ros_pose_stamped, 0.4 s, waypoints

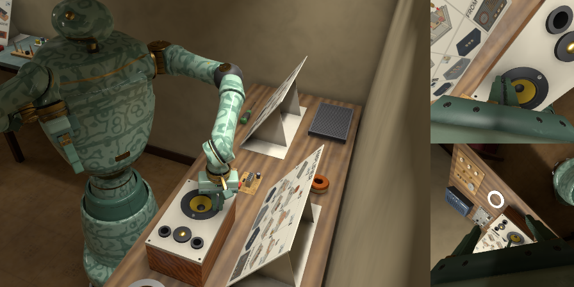R 400 -225 368, 42 2 -91, -89 19 -40, 96. L 584 80 145, 0 -1 -100, -62 -78 1, 8. Base. Camera 1134 -411 963, -59 52 -62, 66 75 0
right_pose: {position: {x: 0.3997, y: -0.2253, z: 0.3676}, orientation: {x: -0.622, y: 0.753, z: -0.128, w: 0.171}}
right_gripper: {position: 0.0963}
left_pose: {position: {x: 0.5841, y: 0.0804, z: 0.1452}, orientation: {x: 0.945, y: -0.328, z: 0.001, w: 0.004}}
left_gripper: {position: 0.0078}
base: {forward: 0.0000, left: 0.0000, turn_left: 0.000}

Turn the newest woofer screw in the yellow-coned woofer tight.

right_pose: {position: {x: 0.3996, y: -0.2258, z: 0.3676}, orientation: {x: -0.622, y: 0.753, z: -0.127, w: 0.171}}
left_pose: {position: {x: 0.5841, y: 0.0796, z: 0.1458}, orientation: {x: 0.698, y: -0.716, z: 0.005, w: 0.006}}
left_gripper: {position: 0.0000}
base: {forward: 0.0000, left: -0.0001, turn_left: 0.000}
